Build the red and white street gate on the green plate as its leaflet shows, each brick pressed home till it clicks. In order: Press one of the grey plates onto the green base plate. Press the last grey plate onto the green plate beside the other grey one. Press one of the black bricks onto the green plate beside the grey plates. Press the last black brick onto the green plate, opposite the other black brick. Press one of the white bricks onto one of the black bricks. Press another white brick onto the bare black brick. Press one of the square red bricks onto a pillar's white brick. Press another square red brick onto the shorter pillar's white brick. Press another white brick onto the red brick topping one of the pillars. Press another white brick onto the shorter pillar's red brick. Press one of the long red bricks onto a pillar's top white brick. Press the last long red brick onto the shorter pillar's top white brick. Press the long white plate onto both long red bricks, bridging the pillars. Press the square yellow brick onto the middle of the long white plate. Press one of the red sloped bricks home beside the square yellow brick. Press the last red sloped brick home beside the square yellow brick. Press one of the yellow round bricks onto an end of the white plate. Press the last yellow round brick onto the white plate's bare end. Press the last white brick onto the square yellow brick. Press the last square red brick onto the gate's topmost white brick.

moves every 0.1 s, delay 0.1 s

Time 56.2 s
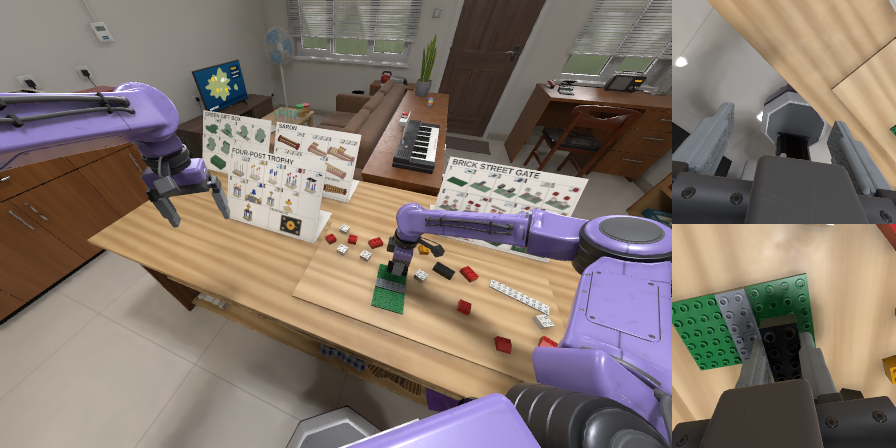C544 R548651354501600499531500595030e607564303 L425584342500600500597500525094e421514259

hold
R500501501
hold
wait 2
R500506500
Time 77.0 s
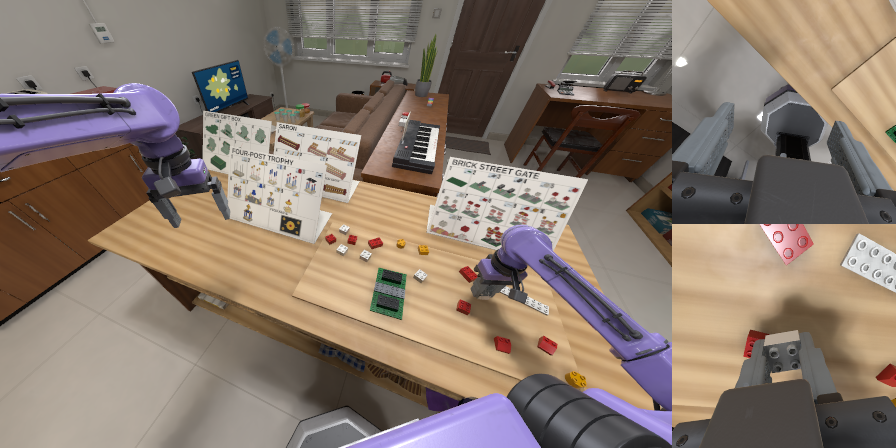C544 R602647332501600500600499494030e627595252 L425584342500600500597500525094e421515259

R419493528500510501500
R420495528500511501500
R421496528501511501500
R422499528501511501500
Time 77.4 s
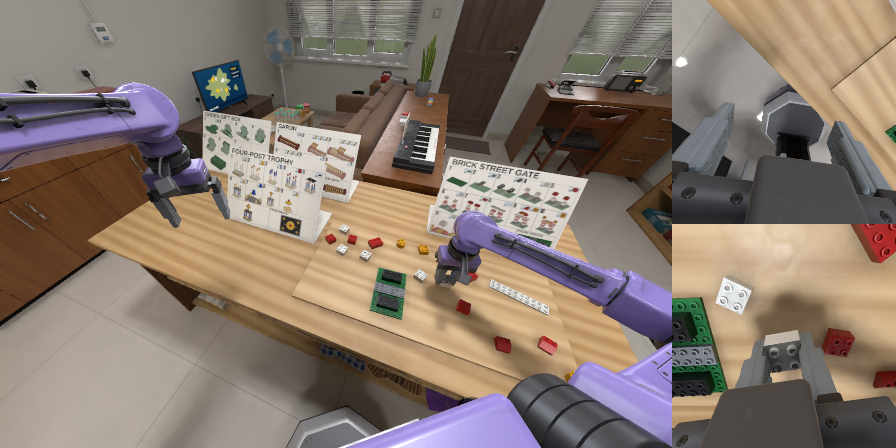C544 R577645341501600499599499483030e626574275 L425584342500600500597500525094e421514259

R427501525501509501500e446451564
R436504522501507502500
R449507516501505502500
R464509512
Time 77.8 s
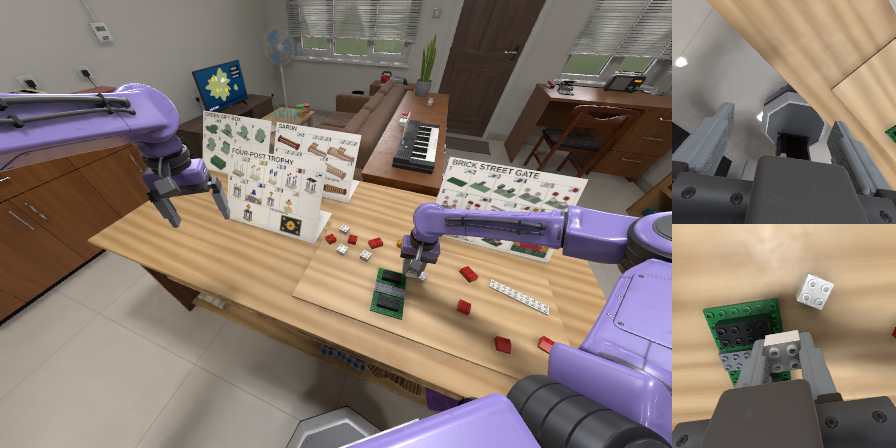C544 R556645349502600499596498473030e611554297 L425584342500600500597500525094e421515259

R478507507
hold
hold
hold
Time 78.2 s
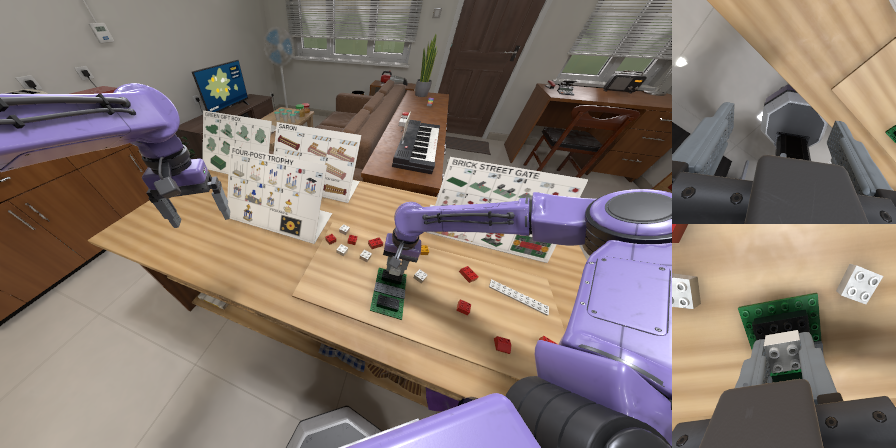C544 R546647351500600500596500471030e603553304 L425584342500600500597500525094e421515259

hold
R501506501
R501512501500501500500
R501516501
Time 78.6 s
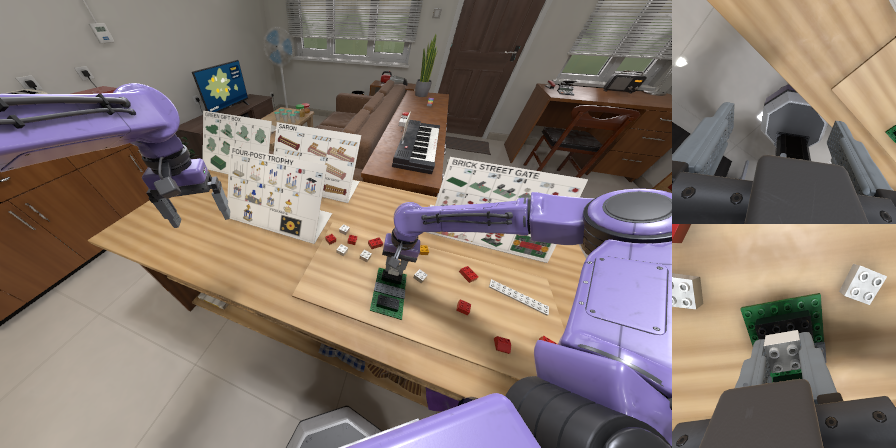C544 R546648352500600500596500471030e602553304 L425584342500600500597500525094e421515259

R500516500
R500513500
R500509500
R500505500
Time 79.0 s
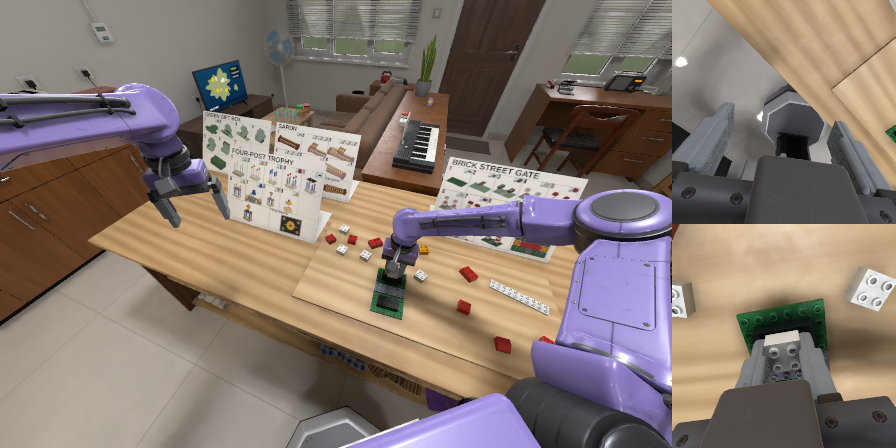C544 R546653352500600500595500470030e601554306 L425584342500600500597500525094e421515259

hold
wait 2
R499502499
hold
R499502498
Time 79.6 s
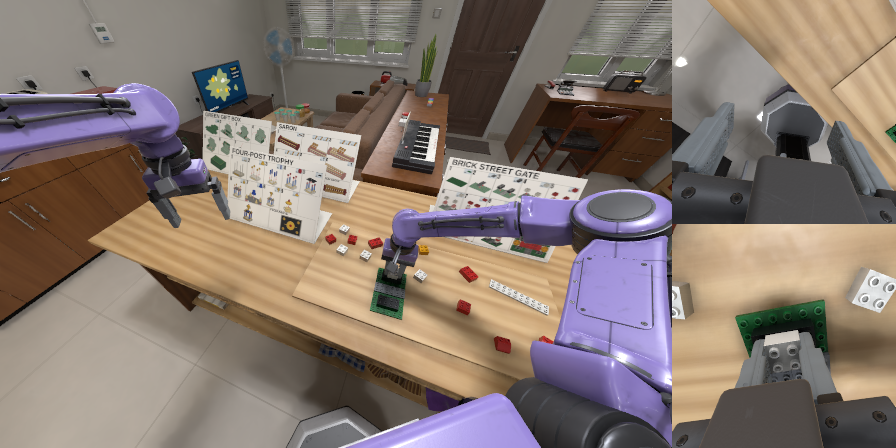C544 R546653352500600500595500470030e601554306 L425584342500600500597500525094e421515259

hold
R500505499
R500509499
R500512499
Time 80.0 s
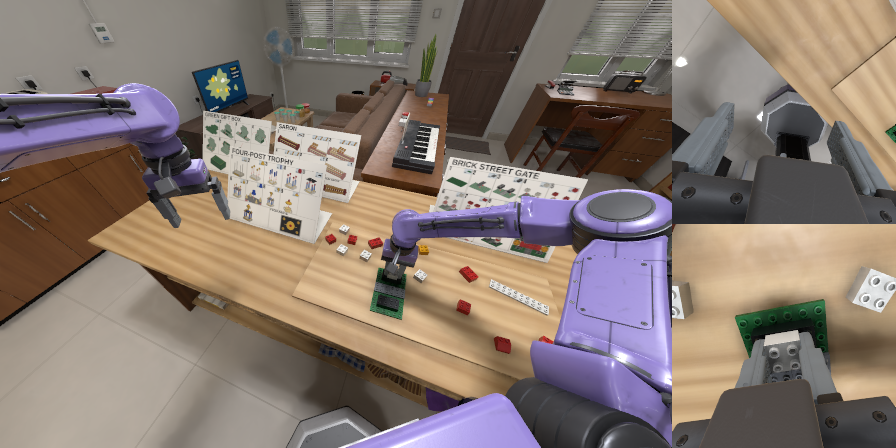C544 R546654352500600500595500470030e601554306 L425584342500600500597500525094e421515259

R500513499
Re500507502
hold
R500506499
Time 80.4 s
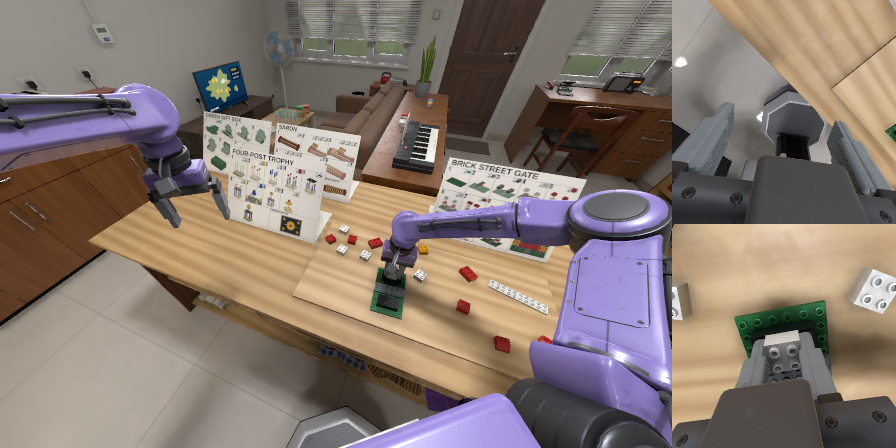C544 R546655353500600501595500470030e600555307 L425584342500600500597500525094e421515260

R500501499
R500500499
hold
hold
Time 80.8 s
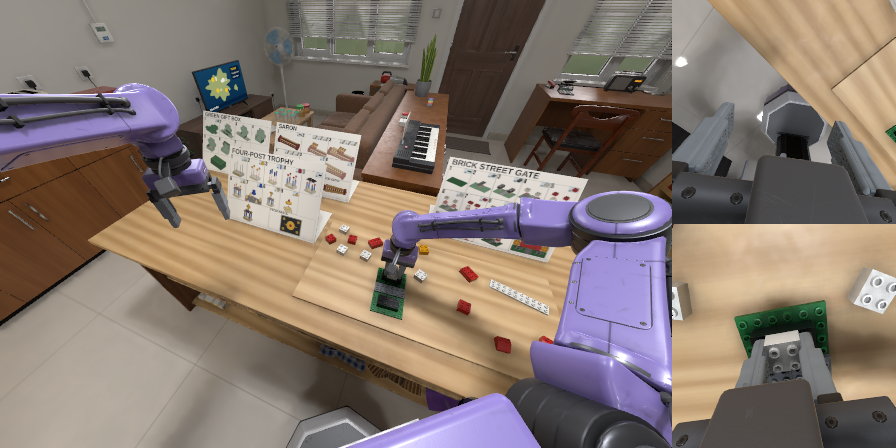C544 R546654352500600500595500470030e601555306 L425584342500600500597500525094e421515259

hold
hold
R500500499499500500514
hold
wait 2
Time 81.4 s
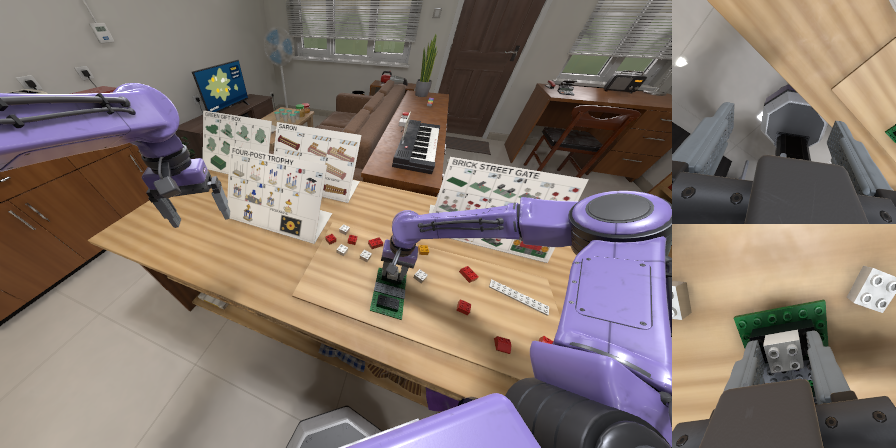C544 R546654351500600500595500470044e601555306 L425584342500600500597500525094e421515259

R499498500
R499486501
R497471503500501500500
R490454507500503500500e500483494
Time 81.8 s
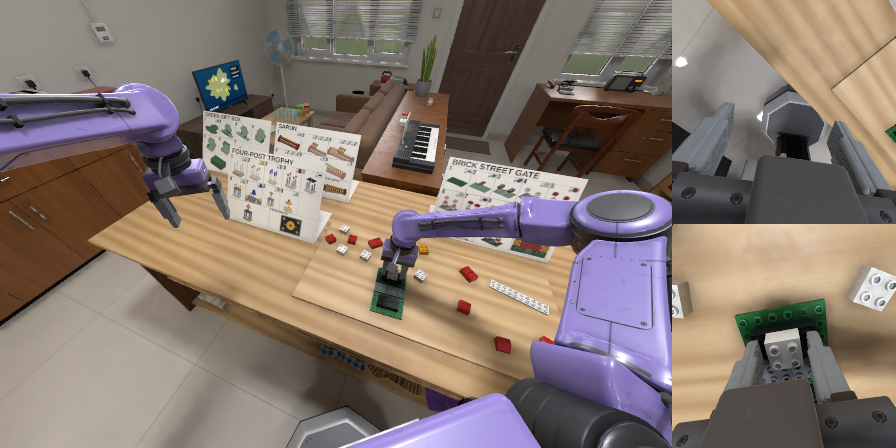C544 R546653351500600499595500470044e601555306 L425584342500600500597500525094e421515259

R481445513500506500500e490478499
R467449523500509500500e474479510
R455461533500510500500e456480520
R445481540500510500500e442491529
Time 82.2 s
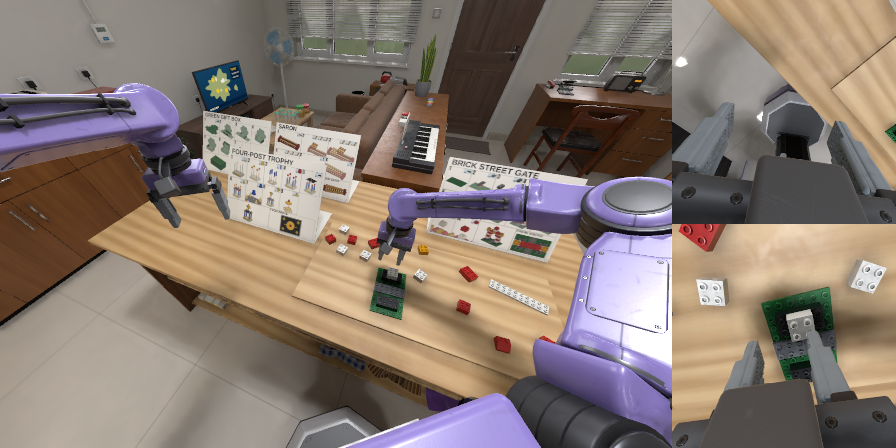C544 R540637356500600500593500464044e599549305 L425584342500600500597500525094e421515259

R440499543500510500500e435503532
R439514543500510500500e431516532
R440523541501510500500e431525529
R446527536501509501500
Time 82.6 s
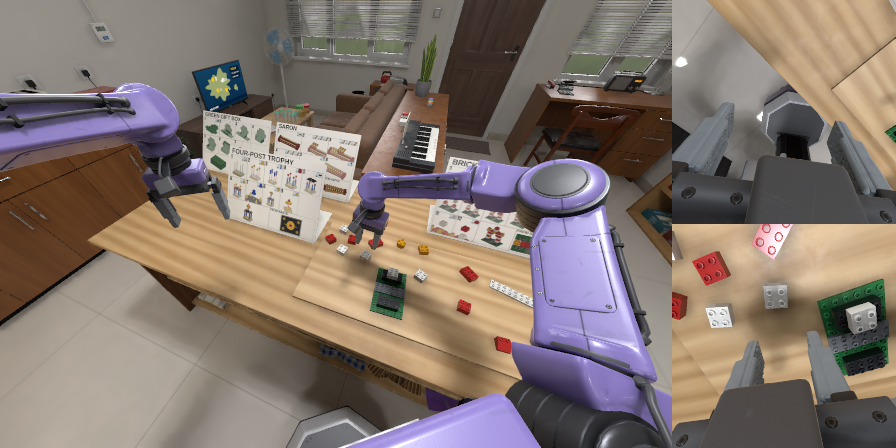C544 R522636369501600499589499454044e580547314 L425584342500600500597500525094e421514259

R454527530501508501500
R465523523501506501500
R475518517
R485512511
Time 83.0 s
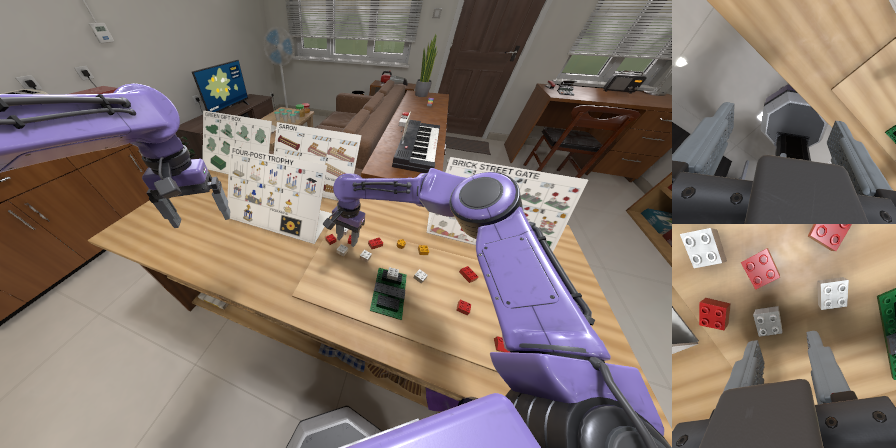C544 R508644378500600499585499447044e562557321 L425584342500600500597500525094e421515259

hold
hold
hold
hold
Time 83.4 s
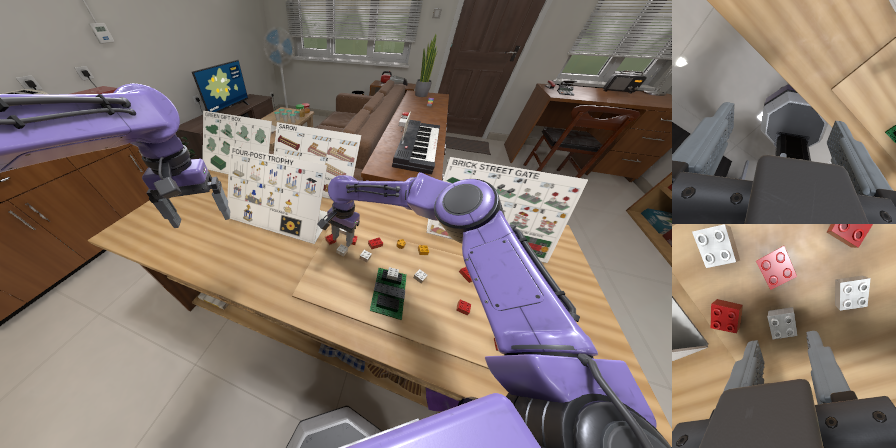C544 R505646380500600499584500446044e556560321 L425584342500600500597500525094e421515259

R500517501501502500500
R500532502
R499540501
R500537501500501500500
R500527500
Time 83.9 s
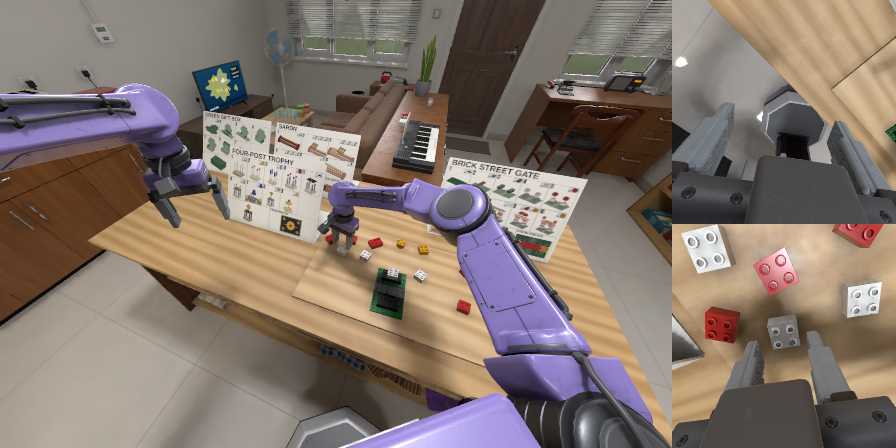C544 R505653381500600500583500445044e555564322 L425584342500600500597500525094e421515259

R500518500e499515501
Re499509501
hold
hold
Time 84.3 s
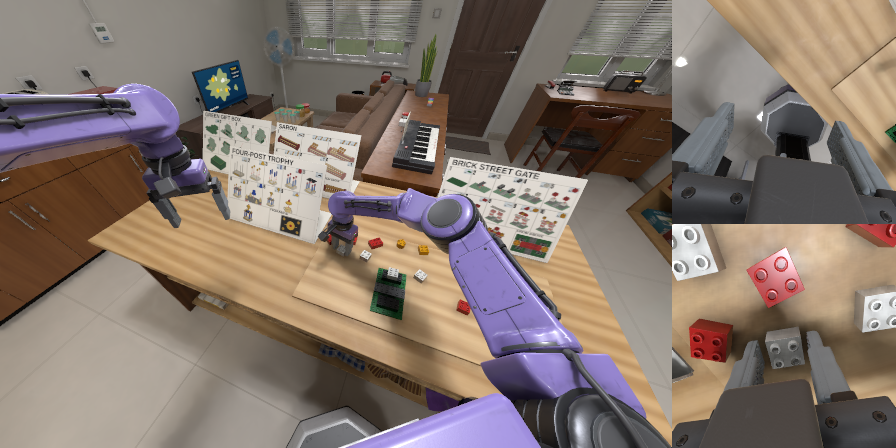C544 R505660381500600500583500444044e553569322 L425584342500600500597500525094e421515259

R500500500
hold
hold
R500500500500500500460
R500500500500500500460
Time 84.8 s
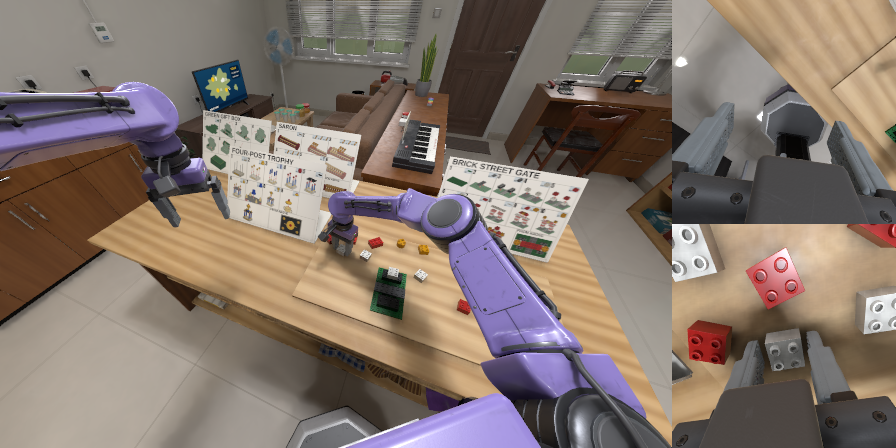C544 R505660381500600500583500444044e553569322 L425583342500600500597500525094e421515259

R500500500500500500469
hold
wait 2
R504489493
R510479484500499500500
